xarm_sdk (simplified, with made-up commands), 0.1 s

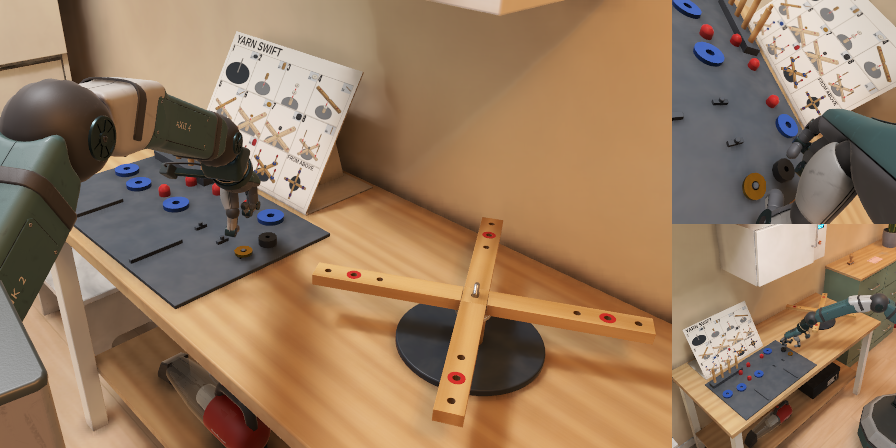R 536 -556 70, 0 0 -100, 64 -77 0, 26, tips 16 19 107, 16 75 107, 6 44 75. Base. Camera -381 -89 655, 70 -51 -49, -58 -81 1
arm.set_servo_cartesian([536.3, -556.0, 70.0, -179.7, 0.1, 39.6])
arm.set_gripper_position(229)
arm.move_thumb(16.3, 18.7, 106.6)
arm.move_index(16.3, 75.4, 107.4)
arm.move_middle(6.1, 43.6, 74.6)
base.move(0.0, 0.0, 0.0)

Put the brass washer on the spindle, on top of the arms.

arm.set_servo_cartesian([536.6, -556.4, 63.6, -179.8, 0.1, 39.5])
arm.set_gripper_position(230)
arm.move_thumb(16.1, 18.3, 106.2)
arm.move_index(15.9, 75.1, 107.3)
arm.move_middle(6.2, 43.7, 74.7)
